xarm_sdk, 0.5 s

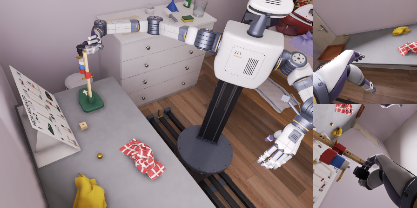R 392 -762 323, 93 -37 0, 36 93 10, 34, tips 15 21 124, 24 69 125, 6 70 125, -10 43 56, -22 42 51. L 596 141 287, -6 -33 -94, -99 16 0, 96, tips 15 12 123, 21 -106 124, 4 -106 125, -13 -107 122, -28 -104 102. Base. Camera 1238 -129 991, -69 -18 -70, -35 93 10
right.set_servo_cartesian([391.9, -761.6, 322.5, 88.3, 84.3, 66.8])
right.set_gripper_position(297)
right.move_thumb(14.7, 21.2, 124.3)
right.move_index(23.6, 69.4, 125.3)
right.move_middle(6.1, 70.0, 125.1)
right.move_ring(-9.9, 43.3, 55.7)
right.move_little(-21.9, 42.1, 50.5)
left.set_servo_cartesian([595.8, 141.1, 287.4, 179.9, -19.7, -99.2])
left.set_gripper_position(850)
left.move_thumb(15.1, 12.0, 123.1)
left.move_index(21.1, -105.7, 124.2)
left.move_middle(4.0, -106.2, 125.3)
left.move_ring(-12.5, -106.9, 121.5)
left.move_little(-28.1, -104.4, 102.2)
base.move(0.0, 0.0, 0.0)

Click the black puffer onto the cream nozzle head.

right.set_servo_cartesian([395.7, -764.0, 308.5, 78.7, 85.1, 58.0])
right.set_gripper_position(166)
right.move_thumb(16.8, 46.3, 117.4)
right.move_index(21.9, 55.8, 121.5)
right.move_middle(5.7, 58.2, 121.1)
right.move_ring(-10.3, 42.7, 55.9)
right.move_little(-21.5, 42.1, 50.5)
left.set_servo_cartesian([595.2, 141.6, 287.4, 179.9, -19.8, -99.2])
base.move(0.0, -0.1, 0.0)
